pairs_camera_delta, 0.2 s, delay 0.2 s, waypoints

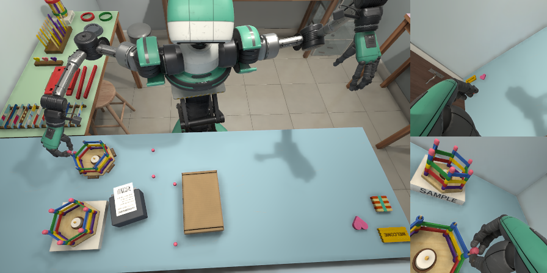R -576 61 864, -1 48 88, -40 80 -45, 6, tips 15 36 124, 24 59 125, 6 55 125, -10 43 56, -22 42 51. L 484 -214 711, -1 49 87, -20 -85 48, 96, tips 15 12 123, 21 -106 124, 4 -106 125, -13 -107 122, -28 -104 102. Base. Camera 912, 1 -48 -88

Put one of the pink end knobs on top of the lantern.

R: position x=-2 y=+2 z=+3 rotation rx=-0.2 ry=+0.5 rz=-0.3 grip=-6 thumb thumb_x=+1 thumb_y=+8 thumb_z=-2 index index_x=-1 index_y=-4 index_z=-1 middle middle_x=+0 middle_y=-2 middle_z=-1 ring ring_x=+0 ring_y=+0 ring_z=+0 little little_x=+1 little_y=+0 little_z=+1 | L: position x=+0 y=+0 z=+0 rotation rx=+0.6 ry=-0.1 rz=-0.1 | base forward=+0 left=+0 turn_left=+0.0
